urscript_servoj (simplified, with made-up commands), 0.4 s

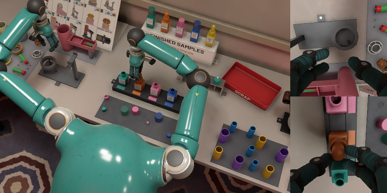R joints 136 31 -71 80 103 -102 -97, 491 66 130, -1 -4 -100, -100 3 1, 15, tips 0 -17 146, 12 17 147, -12 14 146. L joints 150 108 -96 93 -74 108 97, 456 483 183, 0 0 -100, 17 99 0, 28, tips 0 23 146, 12 -22 147, -12 -22 146. Torso joints 282. Base. Camera -477 -301 1520, 52 18 -84, 35 -94 2
right: servoj([2.3740, 0.5370, -1.2331, 1.3957, 1.7910, -1.7831, -1.6987])
right: rq_move(224)
right: set_thumb([0.000, -0.017, 0.146])
right: set_index([0.012, 0.017, 0.147])
right: set_middle([-0.012, 0.014, 0.146])
left: servoj([2.6198, 1.8923, -1.6730, 1.6222, -1.3003, 1.8852, 1.6843])
left: rq_move(198)
left: set_thumb([0.000, 0.023, 0.146])
left: set_index([0.012, -0.022, 0.147])
left: set_middle([-0.012, -0.022, 0.146])
set_torso([0.282])
set_base([0.000, 0.000, 0.0000])

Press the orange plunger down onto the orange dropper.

right: servoj([2.2987, 0.5780, -1.2338, 1.4890, 1.7495, -1.7159, -1.6737])
right: rq_move(152)
right: set_thumb([0.000, -0.038, 0.146])
right: set_index([0.012, 0.038, 0.147])
right: set_middle([-0.012, 0.037, 0.146])
